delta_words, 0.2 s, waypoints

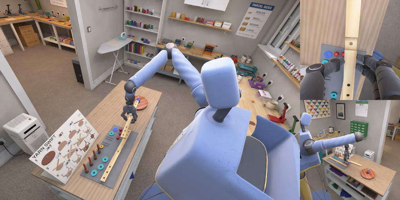R -62 934 794, 1 100 1, 98 -1 -19, 28, tips 0 -25 175, 15 25 178, -15 25 177. Base. Camera 1093, 8 65 76, 99 -13 0

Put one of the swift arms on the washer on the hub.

R right 7 up 13 away 99 cw 2 close 15t500528488i500478492m500477491 B500501500
